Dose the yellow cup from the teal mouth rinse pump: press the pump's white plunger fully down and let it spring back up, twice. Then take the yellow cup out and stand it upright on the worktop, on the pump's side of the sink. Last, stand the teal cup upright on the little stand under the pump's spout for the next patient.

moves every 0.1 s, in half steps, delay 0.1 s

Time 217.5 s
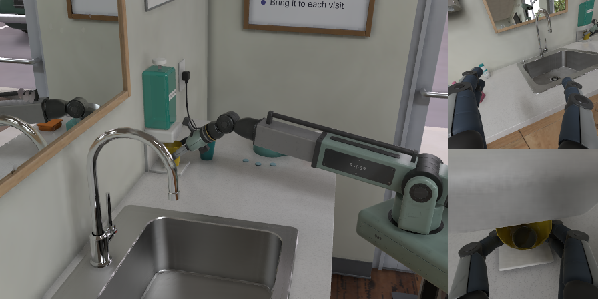C525 R461677626424559527533500594044t500470645i512531647m488531646e530643599 L560643387411507545545531584126t500575645i512426647m488426647e627642381

hold
Rt500509498
hold
hold
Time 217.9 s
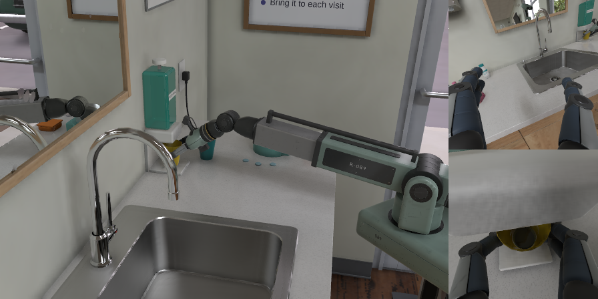C525 R461676626424559527533500594043t500470645i512530647m488530646e530642599 L560643387411507545545531584126t500575645i512426647m488426647e627642381

R515498495
R532498489
R553498481
R567496472
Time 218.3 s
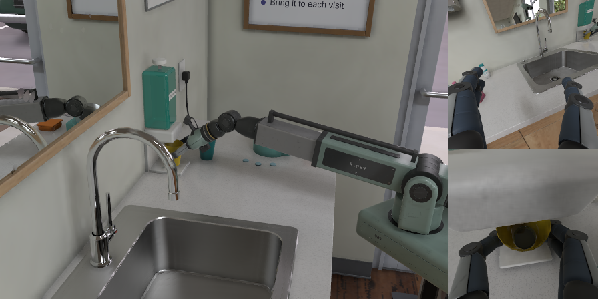C525 R462676626424559527533500594043t500470645i512530647m488530646e531642599 L560643387411507545545531584126t500575645i512426647m488426647e627642381

R573496459500496500500
R568492443500492500500
R546486423500484500500
R520480407500478500500
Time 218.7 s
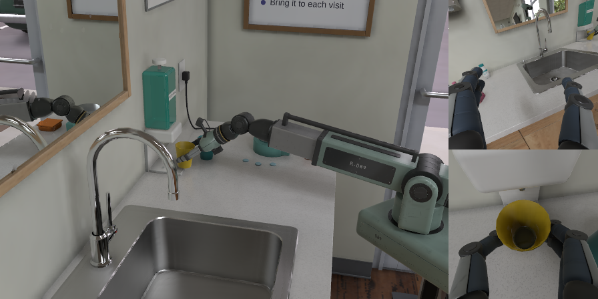C525 R473675620423559526532500595043t500470645i512530647m488530646e542642594 L560643387411507545545531584126t500575645i512426647m488426647e627642381

R497482397500472500500
R484490393500470500500
R474502392500468500500
R470510394500468500500
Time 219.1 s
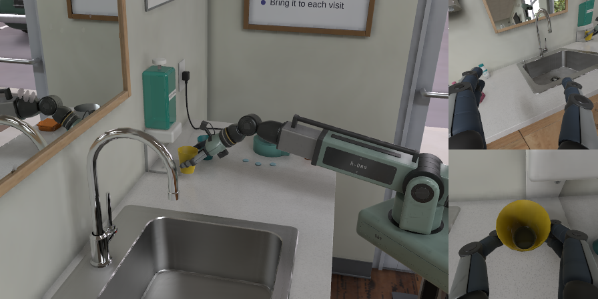C525 R474673605421559516519500598043t500470645i512530647m488530646e546641586 L560643387411507545545531584126t500575645i512426647m488426647e627642381

R471518402500470500500
R475522417500474500500
R484528444
R492532468
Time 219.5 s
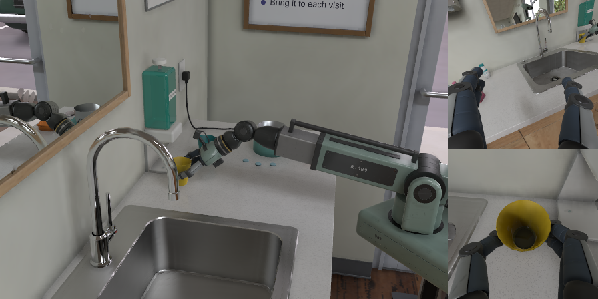C525 R470675589419559503503500600043t500470645i512530647m488530646e543642579 L560643387411507545545531584126t500575645i512426647m488426647e627642381

R497526486
R500518494500498500500t500506499i500496499m500495499
Rt500502500i500499500m500498500
Rt500499500i500501500m500501500
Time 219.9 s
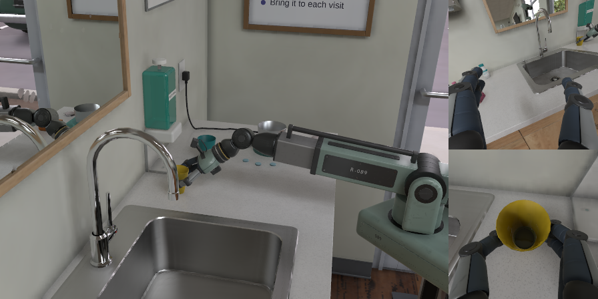C525 R469680585419559500500500600043t500470645i512530647m488530646e542646578 L560643387411507545545531584126t500575645i512426647m488426647e627642381

Rt500497500i500503500m500503500
Rt500495500i500505500m500505500
Rt500490500i500509500m500509500
Rt500492500i500507500m500506500
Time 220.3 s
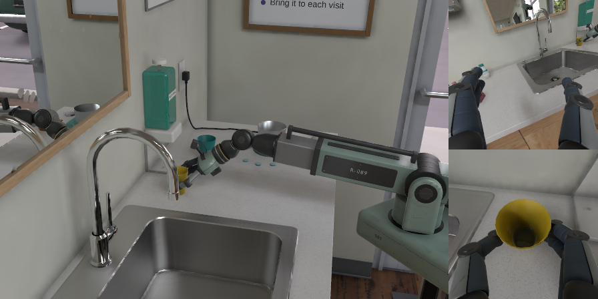C525 R469680585419559499499500600049t500467645i512533647m488533647e542647578 L560643387411507545545531584126t500575645i512426647m488426647e627642381

Rt500495500i500504500
hold
hold
hold
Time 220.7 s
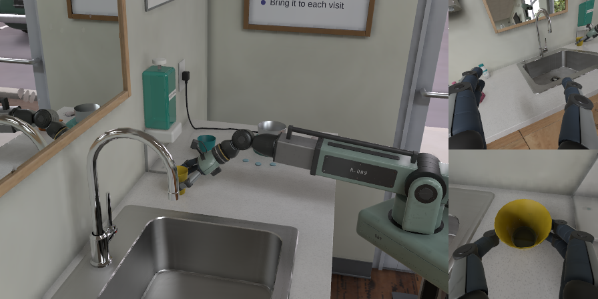C525 R469680585419559499499500600062t500460645i512539647m488539647e542647578 L560643387411507545545531584126t500575645i512426647m488426647e627642381

hold
R518490501t500493500i500507500m500507500
R540480501
R567468504
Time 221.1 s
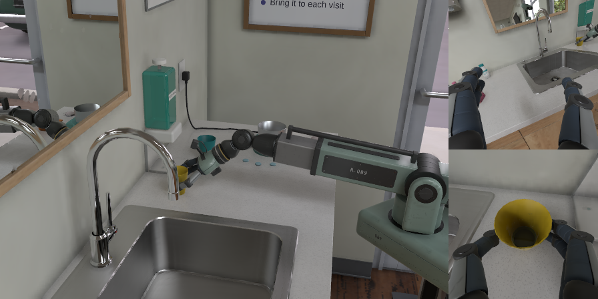C525 R469680585419559499499500600064t500459645i512540647m488540647e542646578 L560643387411507545545531584126t500575645i512426647m488426647e627642381

R584460512500502500500m500503500
R588458540500508500500
R583462569500514500500
R573470600500520500500
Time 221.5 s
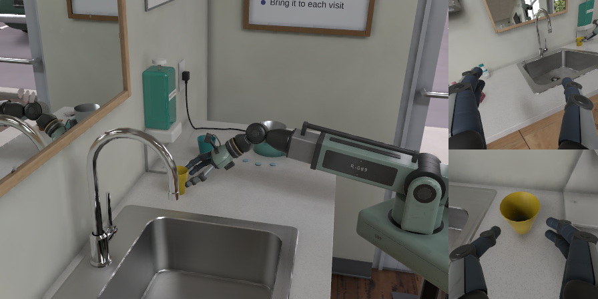C525 R481675587419559500500500600075t500453645i512546647m488545647e553643578 L560643387411507545545531584126t500575645i512426647m488426647e627642381

R564476619499524499500
R559478628500526500500
R556478631500526500500
R555480632500528500500
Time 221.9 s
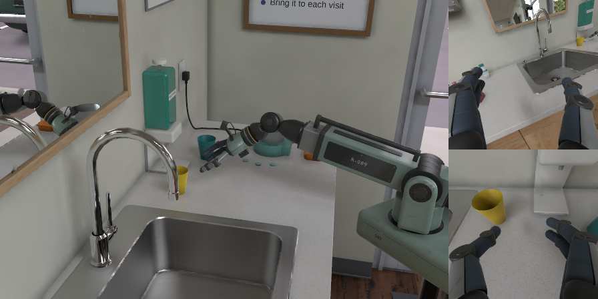C525 R492671604420559509512500599075t500453645i512546647m488546647e563639587 L560643387411507545545531584126t500575645i512426647m488426647e627642381

R555480632500528500500
R555480629500528500500
R552480621501526499500
R544484603501522499500
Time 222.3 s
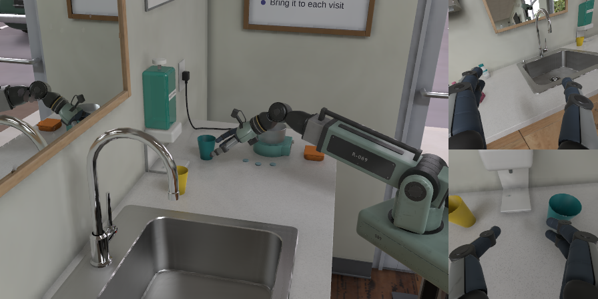C525 R501667627422559522528501596075t500453645i512546647m488546647e569636601 L560643387411507545545531584126t500575645i512426647m488426647e627642381

R534486581501516499500
R522492550500510500500
R511494526
hold
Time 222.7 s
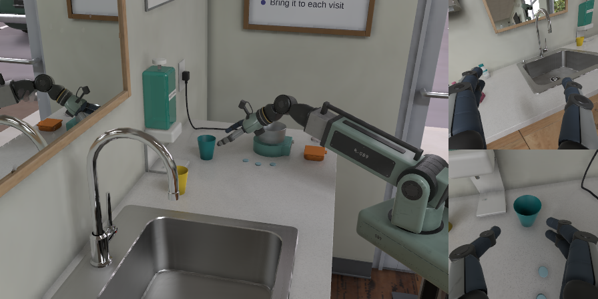C525 R507666639424559529536500593075t500453645i512546647m488546647e571635606 L560643387411507545545531584126t500575645i512426647m488426647e627642381

hold
hold
hold
R489510503
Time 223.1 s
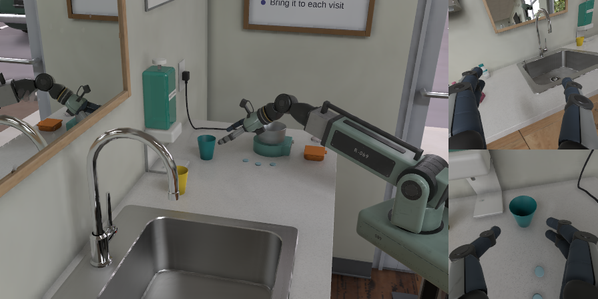C525 R507665641425559529536500593075t500453645i512546647m488546647e571635607 L560643387411507545545531584126t500575645i512426647m488426647e627642381

R476524508
R462542514
R451552518
R446552521
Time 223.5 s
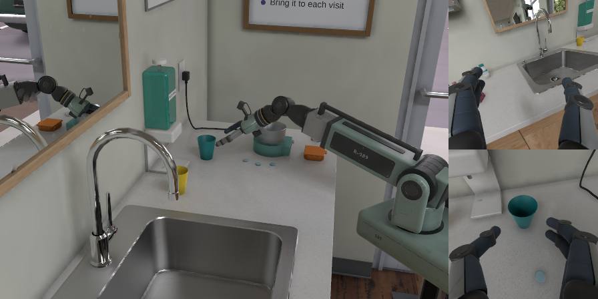C525 R504669642425559529536500593075t500453645i512546647m488546647e569637608 L560643387411507545545531584126t500575645i512426647m488426647e627642381

R446546521t500504500i500496500m500496500
R450538519i500498500m500497500
R455528516t500505500i500496500m500496500
R462522514t500505500i500495500m500495500
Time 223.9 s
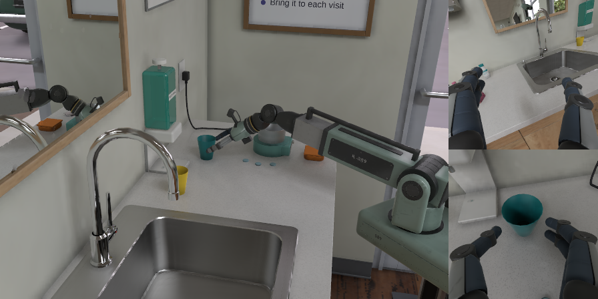C525 R496676645425559529536500593071t500456645i512544647m488544647e561643612 L560643387411507545545531584126t500575645i512426647m488426647e627642381

R467516513t500505500m500495500
R476512508t500501500i500500499m500499500
Rt500504500i500497500m500497500
Rt500501500i500499500m500499500
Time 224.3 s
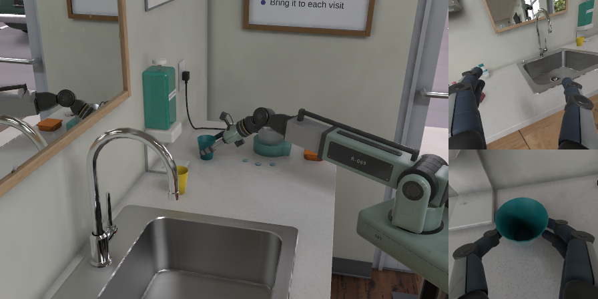C525 R490680648425559529536500593062t500460645i512540647m488539647e556646614 L560643387411507545545531584126t500575645i512426647m488426647e627642381

Rt500504500i500497500m500497500
Rt500504500i500496500m500495500
Rt500505500i500495500m500495500
Rt500505500i500495500m500495500
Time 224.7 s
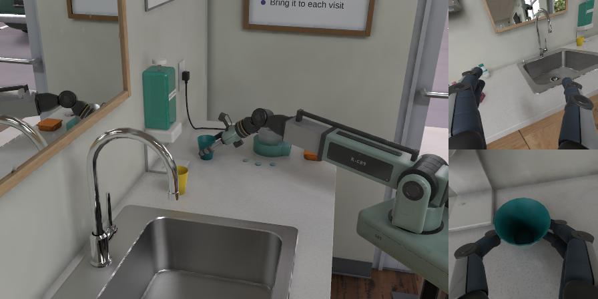C525 R490680648425559529536500593055t500464646i512537647m488536647e555646614 L560643387411507545545531584126t500575645i512426647m488426647e627642381

Rt500505500i500495500m500495500
Rt500505500i500495500m500495500
Rt500501500i500495500m500495500
Rt500503499i500498499m500498499
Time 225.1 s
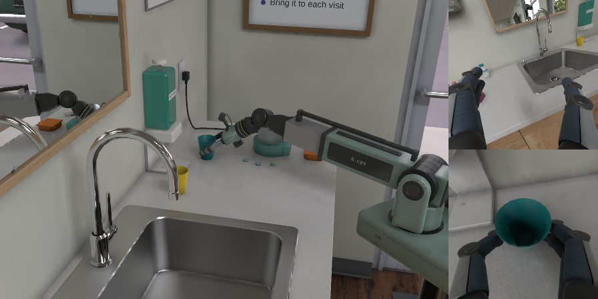C525 R490680648425559529536500593048t500468646i512533647m488532647e555646614 L560643387411507545545531584126t500575645i512426647m488426647e627642381

Rt500507498i500496499m500496499
Rt500511498i500495499m500495499
R500496500m500494499
R500490500t500509498i500493499m500493499
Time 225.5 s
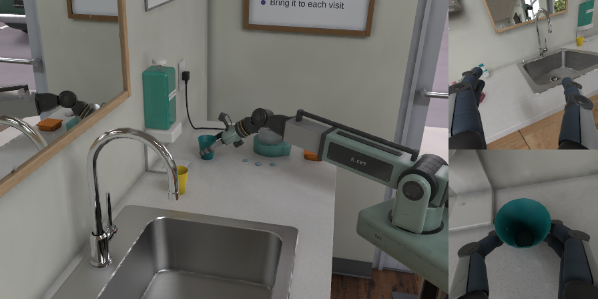C525 R490680648425559529536500593045t500469645i512532646m488531647e555646614 L560643387411507545545531584126t500575645i512426647m488426647e627642381

R500482500m500492499
R500474500
R500472500
R500478500
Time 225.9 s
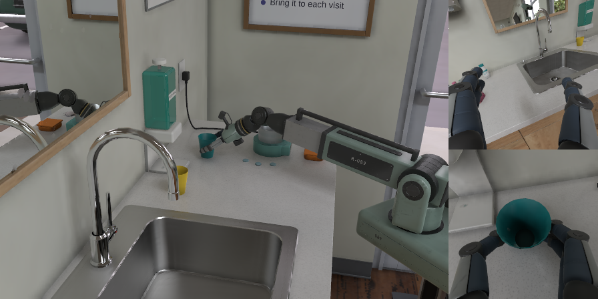C525 R490678648425559529536500593043t500471645i512531646m488531647e555645614 L560643387411507545545531584126t500575645i512426647m488426647e627642381

hold
R501492499
hold
hold
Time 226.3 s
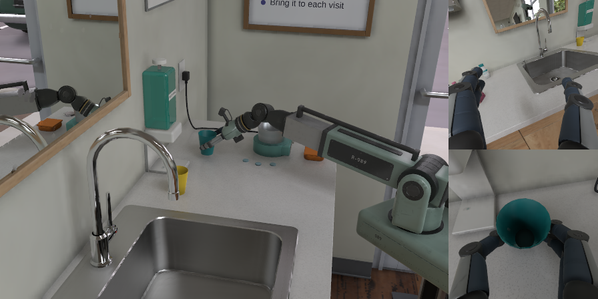C525 R490676648425559529536500593043t500471645i512531646m488531647e555643614 L560643387411507545545531584126t500575645i512426647m488426647e627642381

hold
R495496479
R491494456500496500500
R487492423500494500500
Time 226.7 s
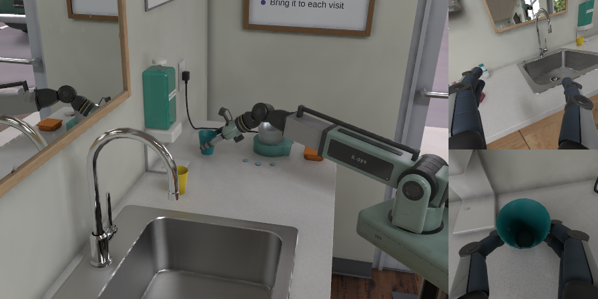C525 R490676647425559529536500593043t500471645i512531646m488531647e555642614 L560643387411507545545531584126t500575645i512426647m488426647e627642381

R483494397500492500500
R472498379500490500500
R462502378500488500500
R444502405500490500500
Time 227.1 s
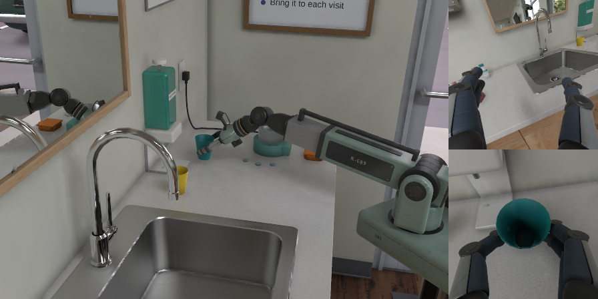C525 R487675633424559527533500594043t500471645i512531646m488530647e554642604 L560643387411507545545531584126t500575645i512426647m488426647e627642381

R430502441500492500500
R420500478
R419500502
R421500512
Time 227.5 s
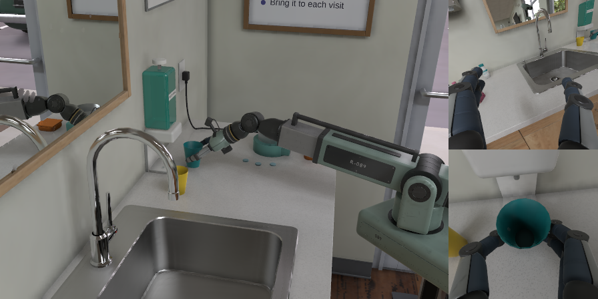C525 R477675622423559523529500596043t500471645i512531646m488530647e546642596 L560643387411507545545531584126t500575645i512426647m488426647e627642381

R426500519
R434502518
R444506516
R464506510
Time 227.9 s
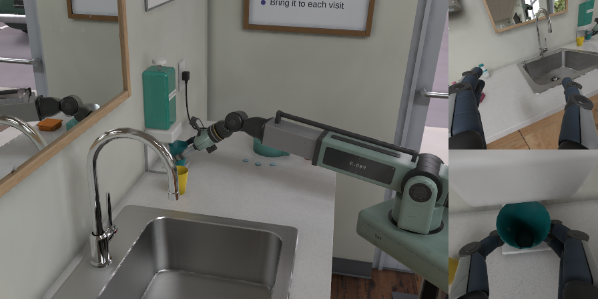C525 R464676624423559523528500596043t500471645i512531646m488530647e533643600 L560643387411507545545531584126t500575645i512426647m488426647e627642381

R482506505t500506499i500495499m500495499
R493504502t500502500i500498500m500498500
Rt500499500i500501500m500501500
Rt500497500i500503500m500503500
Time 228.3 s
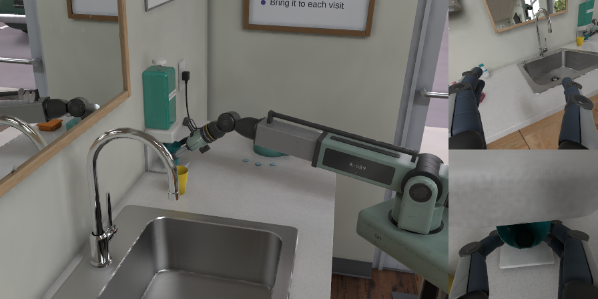C525 R461677625422559523528500596044t500470645i512531646m488531647e530643601 L560643387411507545545531584126t500575645i512426647m488426647e627642381

Rt500495500i500505500m500505500
Rt500490500i500509500m500509500
Rt500492500i500506500m500506500
Rt500495500i500503500
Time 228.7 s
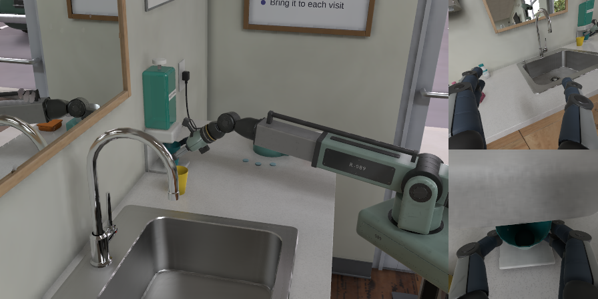C525 R460677625422559523528500596054t500465645i512536647m488535647e530644601 L560643387411507545545531584126t500575645i512426647m488426647e627642381

hold
hold
hold
hold
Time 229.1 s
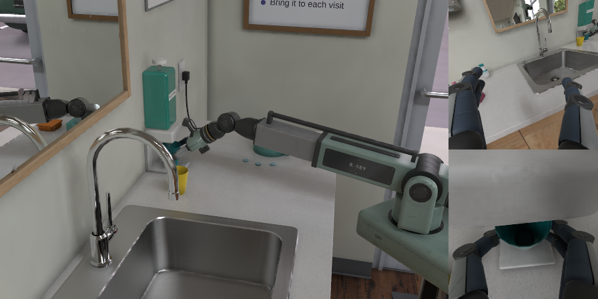C525 R460677625422559523528500596062t500460645i512539647m488539647e530644601 L560643387411507545545531584126t500575645i512426647m488426647e627642381

R517496494t500488500i500511500m500512500
R535492489
R560486482
R580480476500500497500
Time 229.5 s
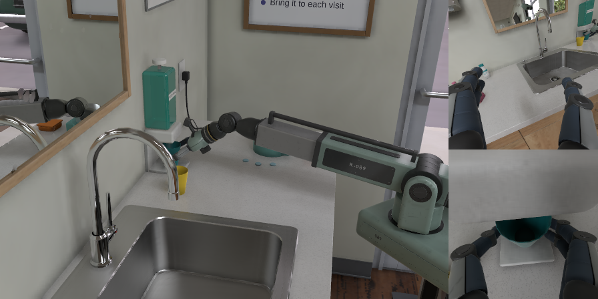C525 R462677625422559523528500596077t500452646i512546647m488547647e532643600 L560643387411507545545531584126t500575645i512426647m488426647e627642381

R594468472498500493500t500499500
R601456470497500486500
R601444470495500482500
R595438473493500478500
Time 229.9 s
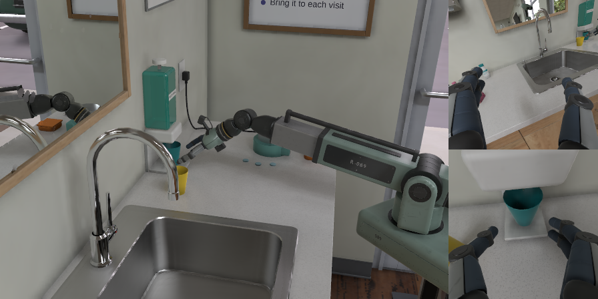C525 R476673621424561522528500596084t500449646i512550647m488550647e544639596 L560643387411507545545531584126t500575645i512426647m488426647e627642381

R578444477493500478500
R560456482495500482500
R538472489
R520484494
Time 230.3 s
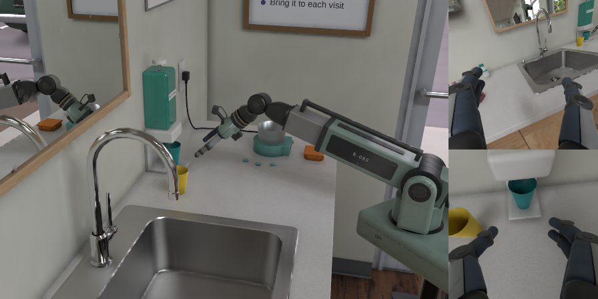C525 R489665617431570520528500596085t500449646i512550647m488550647e552629593 L560643387411507545545531584126t500575645i512426647m488426647e627642381

hold
R501496499499500499500
hold
hold
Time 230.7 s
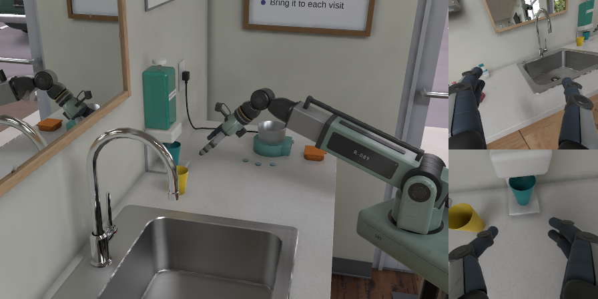C525 R492663616433572520528500596085t500449646i512550647m488550647e554626593 L560643387411507545545531584126t500575645i512426647m488426647e627642381

hold
hold
hold
hold
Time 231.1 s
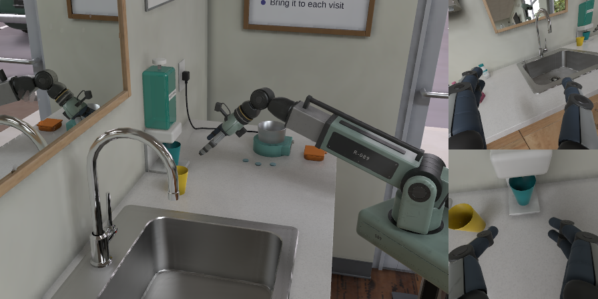C525 R492663616433572519528500596085t500449646i512550647m488550647e553626593 L560643387411507545545531584126t500575645i512426647m488426647e627642381

hold
hold
hold
hold
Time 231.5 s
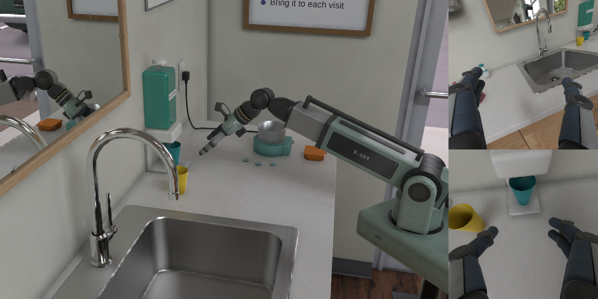C525 R492663616433572519528500596085t500449646i512550647m488550647e553626593 L560643387411507545545531584126t500575645i512426647m488426647e627642381

hold
hold
hold
hold
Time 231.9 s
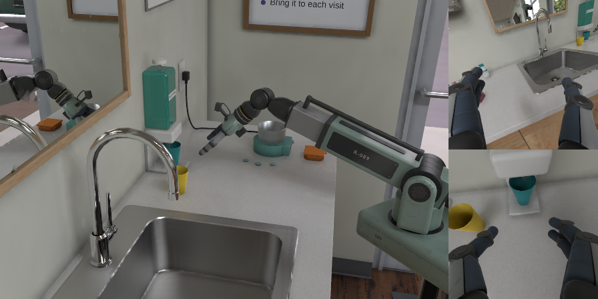C525 R492663616433572519528500596085t500449646i512550647m488550647e553626593 L560643387411507545545531584126t500575645i512426647m488426647e627642381

hold
